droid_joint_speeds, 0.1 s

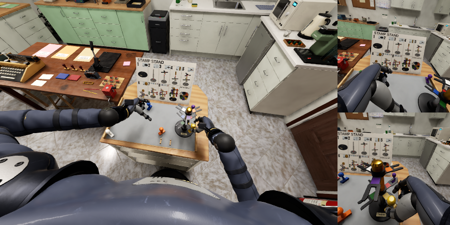R joints -13 18 -21 130 4 -62 57, 417 -93 143, 17 52 -83, 96 -27 2, 26, tips 15 19 124, 15 76 126, 6 44 74, -10 40 66, -21 40 59. L joints 55 71 -92 133 3 -43 131, 444 165 211, 20 -64 -74, -95 -31 1, 71, tips 15 12 123, 16 -105 124, 6 -43 74, -10 -40 66, -22 -40 59. Torso joints 877. Base. Head 8 57. Camera 119 10 715, 54 8 -84, 14 -99 0

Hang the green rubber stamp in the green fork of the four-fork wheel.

[-0.08, 0.18, 0.16, 0.19, 0.20, -0.05, -0.01, 0.73, 0.000, 0.000, 0.000, 0.000, 0.000, 0.000, 0.000, 0.000, 0.000, 0.000, 0.000, 0.000, 0.000, 0.000, 0.000, -0.03, -0.02, 0.05, -0.09, 0.00, -0.19, 0.08, 0.41, 0.001, -0.099, 0.000, 0.000, 0.080, 0.010, 0.000, 0.000, 0.000, 0.000, 0.000, 0.000, 0.000, 0.000, 0.000, 0.000, 0.000, 0.000, 0.00, 0.00, 0.00]
